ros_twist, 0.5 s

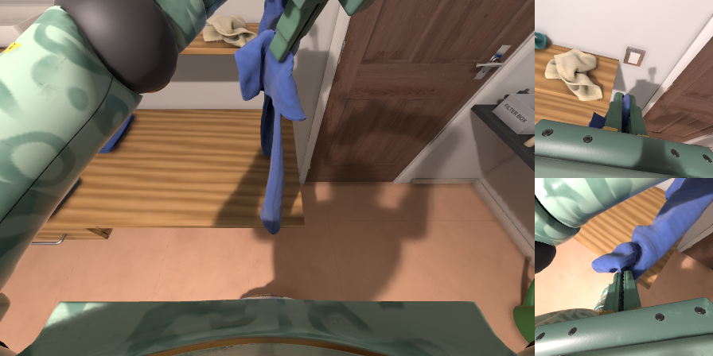R 380 -20 1335, 37 38 -85, 72 -70 0, 3. L 741 -36 1329, 89 0 -45, 0 -100 0, 7. Base. Head 0 54. Camera 118 0 1429, 58 0 -81, 0 -100 0

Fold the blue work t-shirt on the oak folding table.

right_twist: {linear: {x: -0.043, y: 0.038, z: 0.136}, angular: {x: 0.00, y: 0.00, z: 0.00}}
right_gripper: {position: 0.001}
left_twist: {linear: {x: -0.033, y: 0.057, z: 0.136}, angular: {x: 0.00, y: 0.00, z: 0.00}}
left_gripper: {position: 0.005}
cmd_vel: {linear: {x: 0.000, y: 0.000}, angular: {z: 0.000}}
head: {pan: 0.00, tilt: 0.00}
